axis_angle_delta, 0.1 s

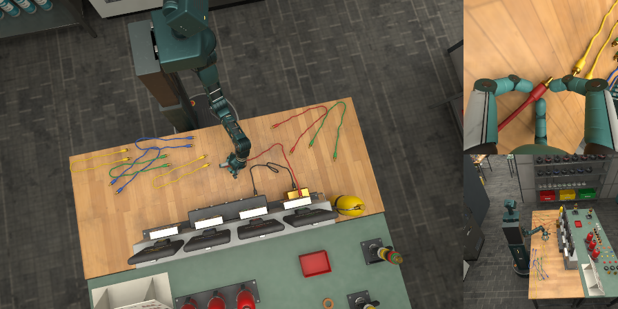R 83 -416 9, -60 -2 -80, -42 86 29, 31, tips 0 -23 136, 21 12 137, -20 12 136. Base. Camera 85 -564 1482, 3 14 -99, 98 -21 0

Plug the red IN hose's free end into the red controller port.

position: -0.3 0.0 -0.2; rotation: 0.73 0.67 -0.11 0.3; gripper: 2.6; thumb: 0.0 0.2 -0.1; index: -0.4 -0.2 -0.2; middle: 0.3 -0.2 -0.2
base: 0.0 0.0 0.0
